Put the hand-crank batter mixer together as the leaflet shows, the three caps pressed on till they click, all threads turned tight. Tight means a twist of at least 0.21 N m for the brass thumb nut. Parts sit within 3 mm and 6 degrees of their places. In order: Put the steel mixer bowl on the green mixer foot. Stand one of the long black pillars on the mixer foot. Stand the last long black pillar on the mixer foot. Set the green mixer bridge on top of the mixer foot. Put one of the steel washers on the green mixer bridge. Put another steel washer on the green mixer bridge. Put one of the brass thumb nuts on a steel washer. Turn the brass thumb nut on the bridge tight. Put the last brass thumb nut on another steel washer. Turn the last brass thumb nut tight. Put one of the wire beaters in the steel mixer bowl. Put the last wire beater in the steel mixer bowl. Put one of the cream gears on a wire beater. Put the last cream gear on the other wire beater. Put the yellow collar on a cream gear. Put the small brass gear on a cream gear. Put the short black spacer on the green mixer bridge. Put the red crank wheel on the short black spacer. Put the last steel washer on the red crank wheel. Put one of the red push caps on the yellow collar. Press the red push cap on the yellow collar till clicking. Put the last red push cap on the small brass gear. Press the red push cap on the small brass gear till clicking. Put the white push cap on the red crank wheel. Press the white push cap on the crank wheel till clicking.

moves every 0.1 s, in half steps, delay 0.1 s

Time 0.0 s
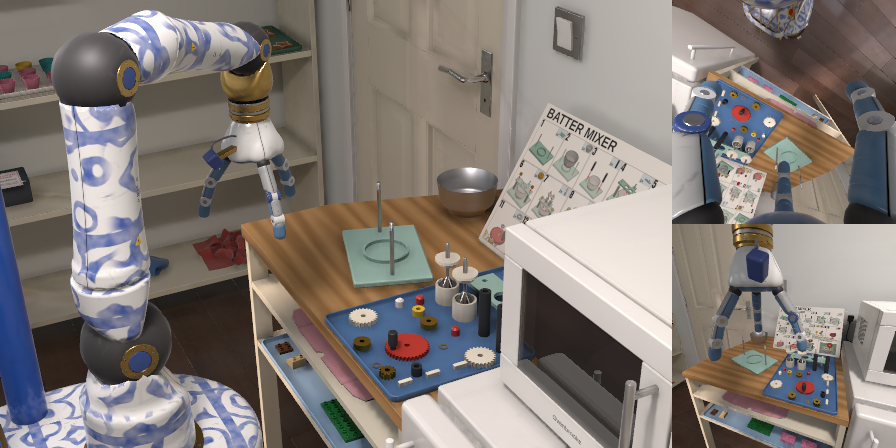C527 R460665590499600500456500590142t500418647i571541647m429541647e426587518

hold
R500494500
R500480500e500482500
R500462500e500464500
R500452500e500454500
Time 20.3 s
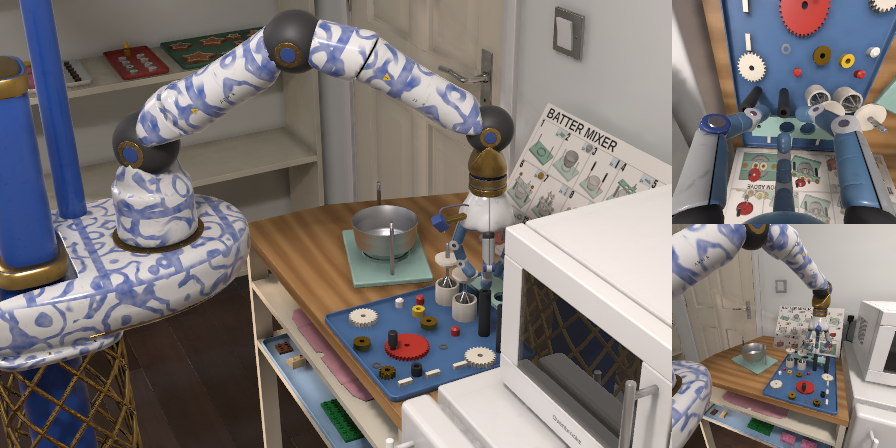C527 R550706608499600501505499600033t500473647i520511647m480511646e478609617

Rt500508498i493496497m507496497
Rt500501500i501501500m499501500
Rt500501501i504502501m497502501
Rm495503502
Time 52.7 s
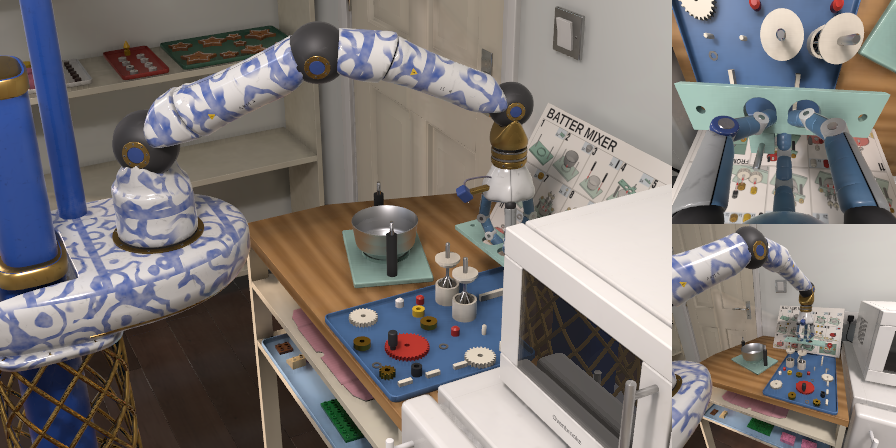C527 R562704635501600500507500600016t500483646i511506646m485509646e485615630

R433474596500516500500
R433482596500516500500
R435484596500514502500
R435486596500514502500
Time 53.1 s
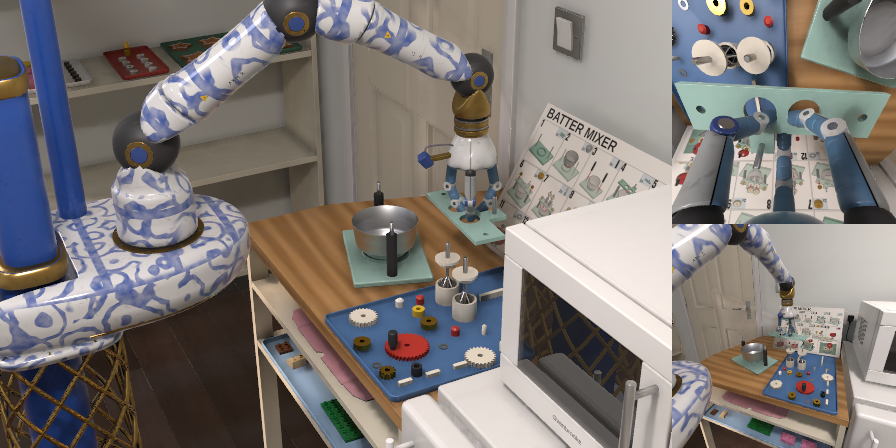C527 R548699655501600499518501598016t500483646i511506646m485509646e476602639

R435486596500514502500
R433486596500514502500
R437486588500512502500
R446488579502508500500
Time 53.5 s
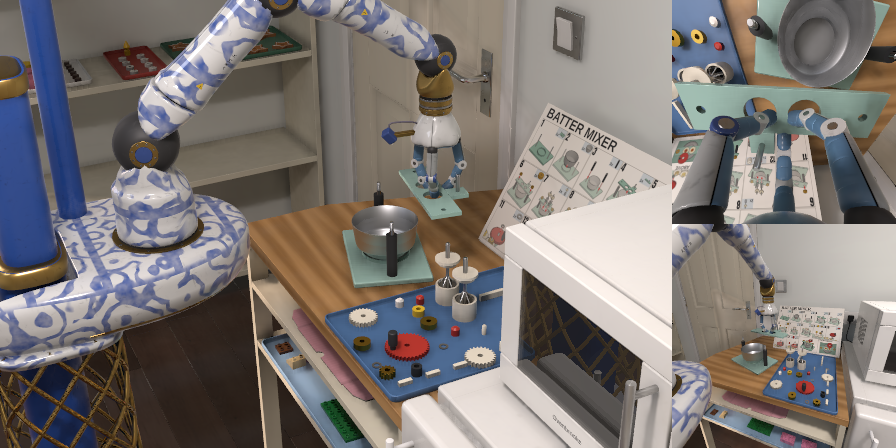C527 R534696674500600498528501596016t500483646i511506646m485509646e468594648

R455490566502506500500
R465494551
R477502532500502502500
R491508515
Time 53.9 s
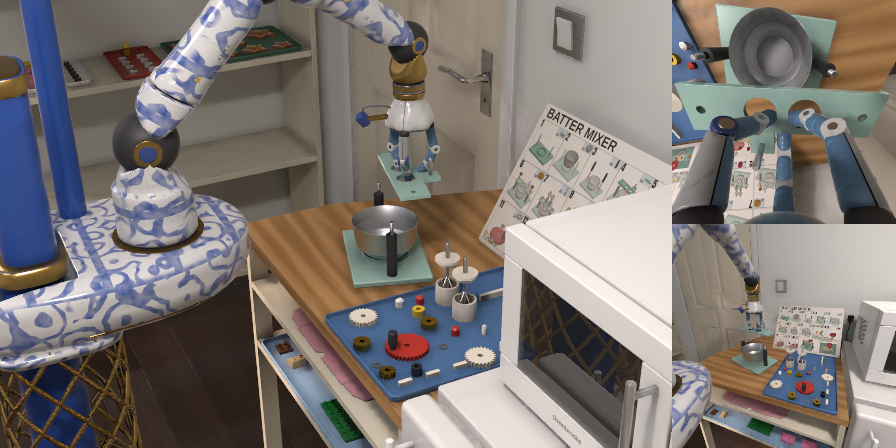C527 R524695688500600499532501595016t500483646i511506646m485509646e463591654

R498508504
Ri475490483m526484481
hold
hold
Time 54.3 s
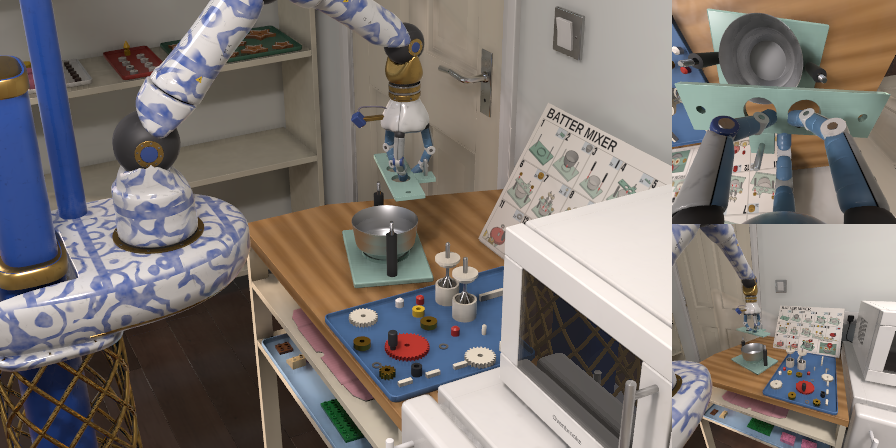C527 R523696690500600499533501594016t500483646i511506646m485509646e463592655

hold
hold
R495500493500502500500
R491504487
R486508481500502500500
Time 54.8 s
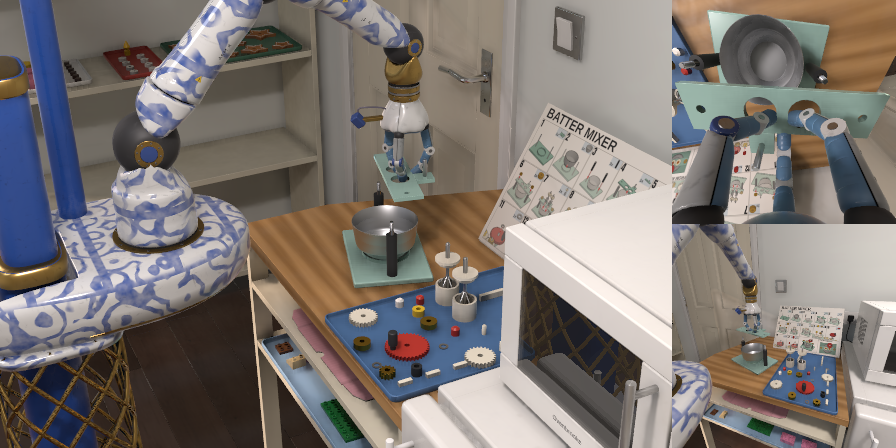C527 R522696690500600499533501594016t500483646i511506646m485509646e463591655

R484510476500504502500
R482510474500506502500
R482510474500506502500
R482510474500504502500
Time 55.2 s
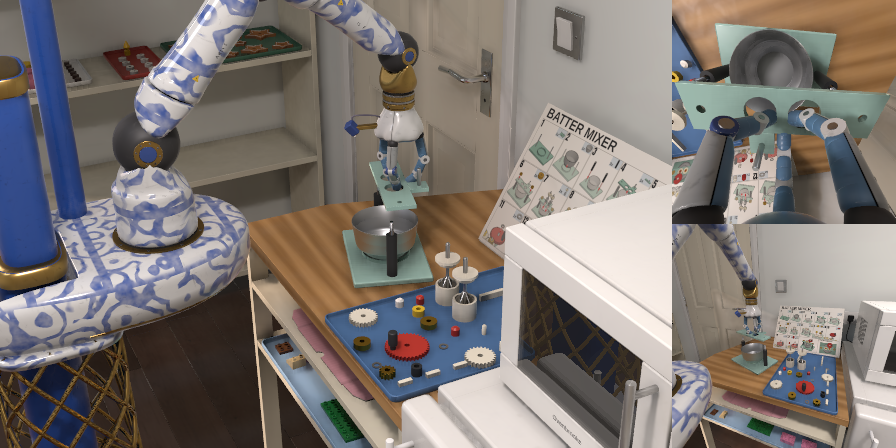C527 R519699685499600499536502593016t500483646i511506646m485509646e462590653

R484510478i475491484
R488508483500502502500
R491506487
R495504491
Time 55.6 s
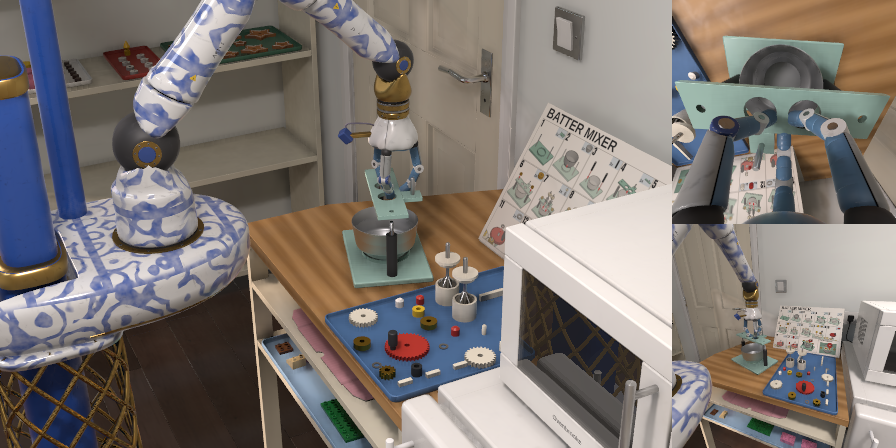C527 R516701681498600499538502592016t500483646i511506646m485509646e461589651

R496504496
R498504498
R500504500
R500506500m527485481
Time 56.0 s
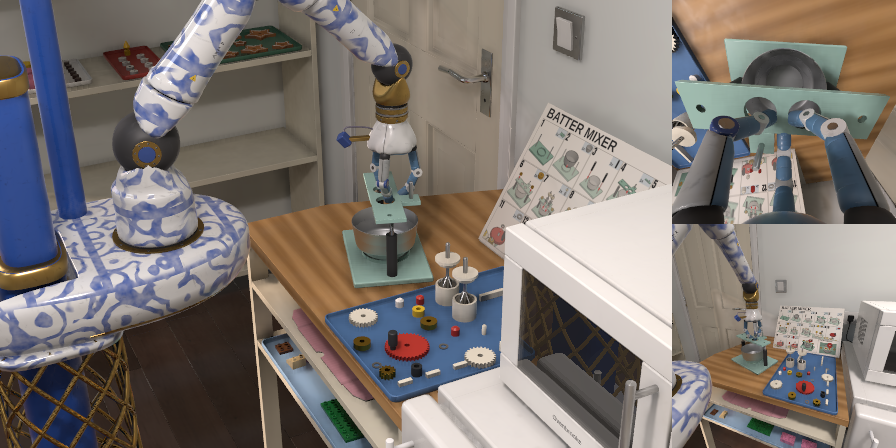C527 R515703680498600499538502592016t500483646i511506646m485509646e461589651

R500508500
R500510500
R500508500
hold
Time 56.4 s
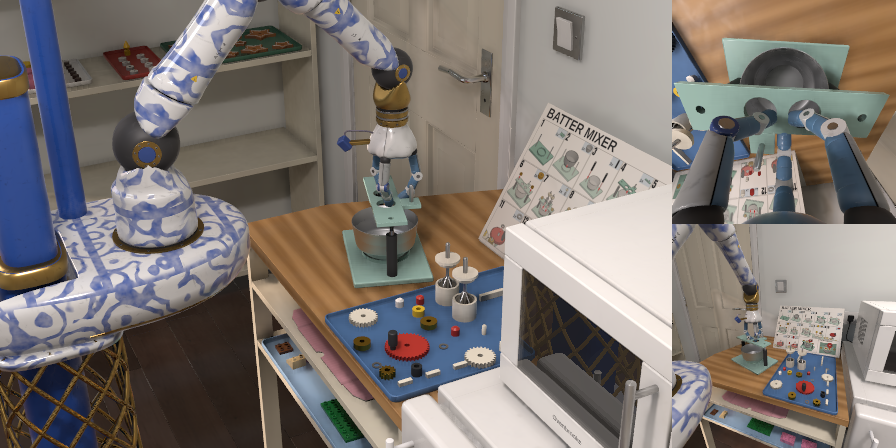C527 R516705680498600499538502592016t500483645i511506646m485509646e462590651

R498500500
hold
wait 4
R500500500
hold
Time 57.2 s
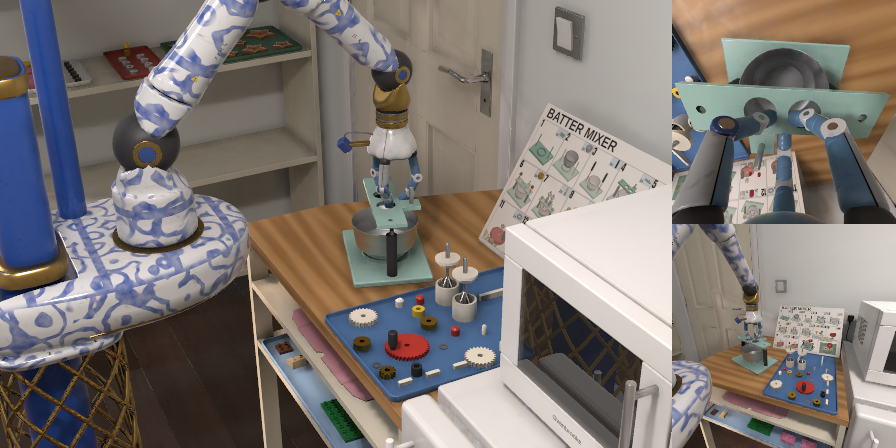C527 R515705680498600499538502592016t500483645i511506646m485509646e462590651

hold
hold
R498506500
R498514500
R500516500
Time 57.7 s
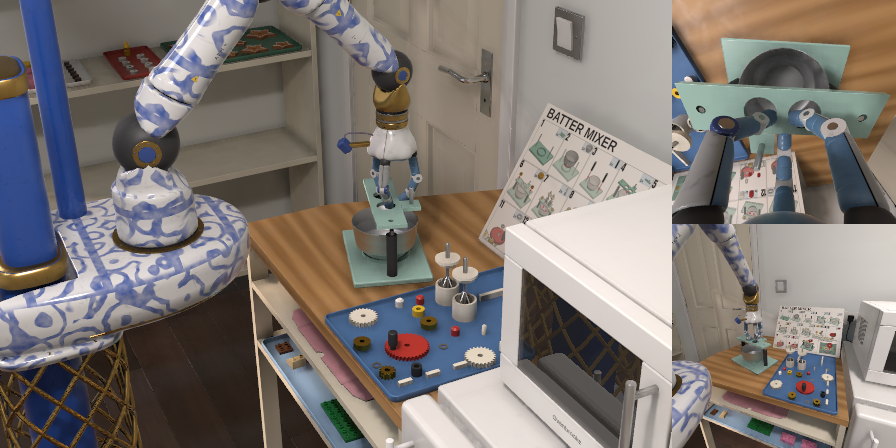C527 R515706680498600499538502592016t500483645i511506646m485509646e462590651

R498516500t501518490i475492484
R498514500
R498512500
hold
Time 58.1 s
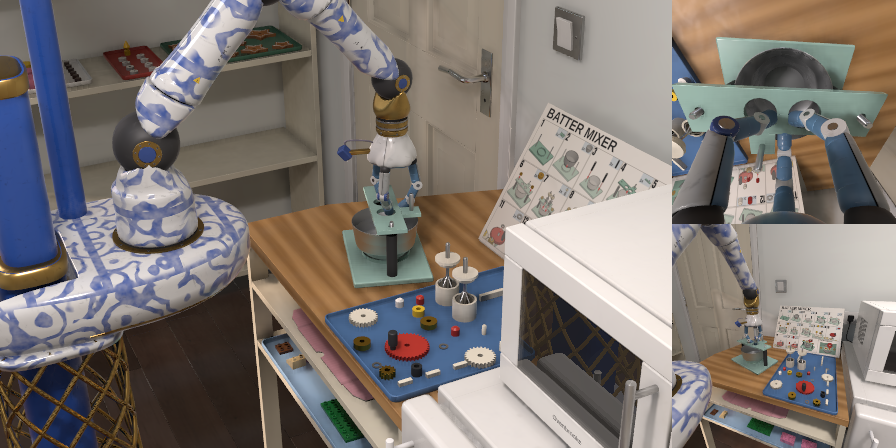C527 R515709680498600499538502592016t500483645i511507646m485510646e464592652

hold
R500506500t501513493i481492489m522488486
Rt500505498i493498497m508495496
Rt500499500i500501500m499500500
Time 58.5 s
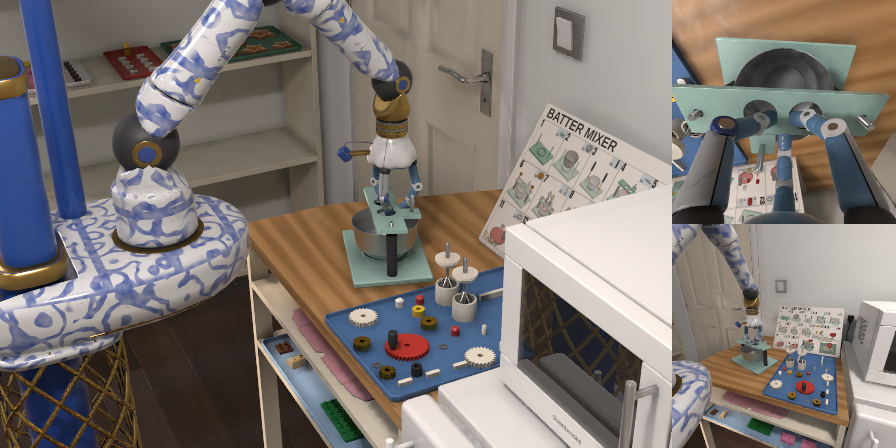C527 R515710680498600499538502592016t500484645i511507646m484510646e464592652

Rt500499500i501501500m499500500
R500504500500500498500t500498500i501501500m499500500
R500500500t500498500i502501500m499501500
Rt500494500i506503499m496502499
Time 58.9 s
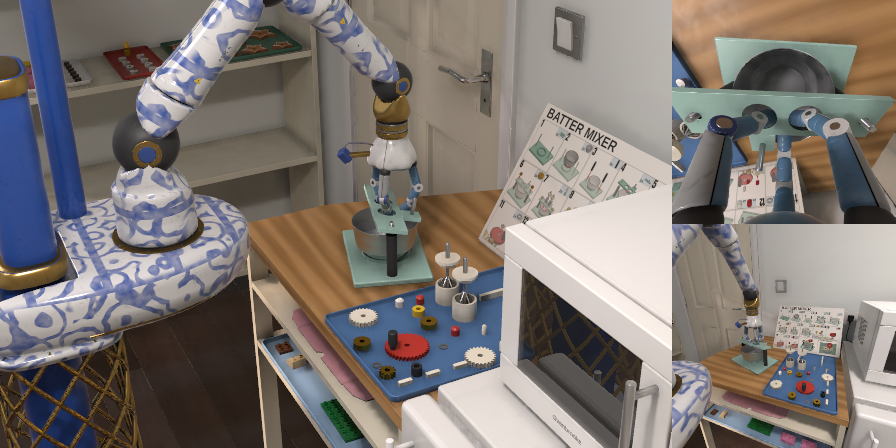C527 R515710680498600499538502592021t500481645i513508647m482511647e465592652

Rt500491501i510505500m494503500
Rt500493501m496502500
Rt500497501
hold
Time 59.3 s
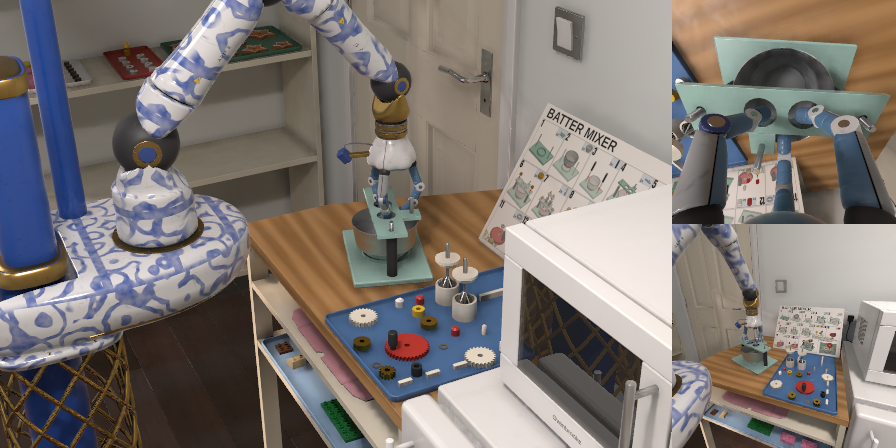C527 R515710680498600499538502592035t500473646i521512646m477513646e464592652

hold
R500484500
R500466500
R500446500
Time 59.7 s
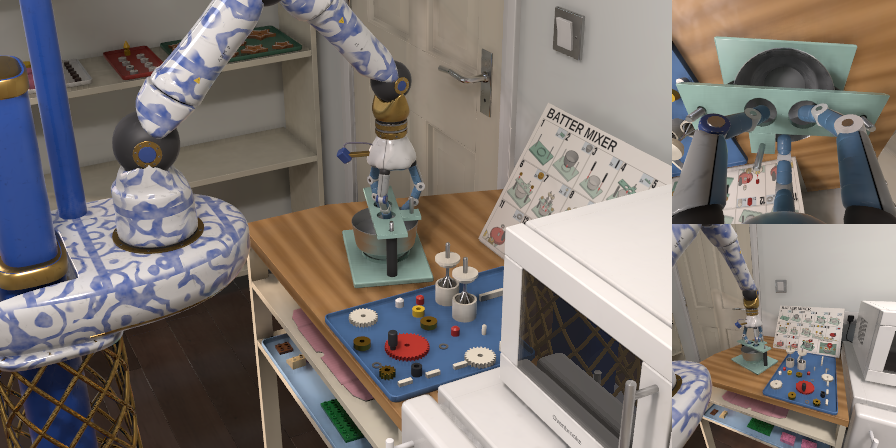C527 R515709680498600499538502592037t500473646i523514647m477514646e464591652

R500432496t500502500i497498500m502498500
R504424474t500504500i496497500m504497500
R511428445500502502500t500504500i496497500
R518456415500504502500t500504500i496498500m504498500
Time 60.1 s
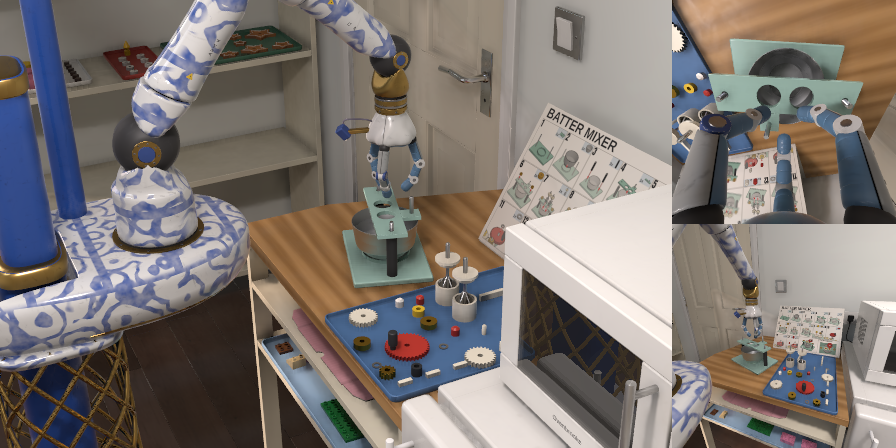C527 R516696678499600499538501593033t500475646i521512647m479512647e457586649

R522490398500504500500t500501500i497498499m502499499
R521516389500504500500t500508497i489494495m511494495
R521528389500504500500t500501500i498499499m501499499
R523534390500504500500t500506498i492495497m508495497
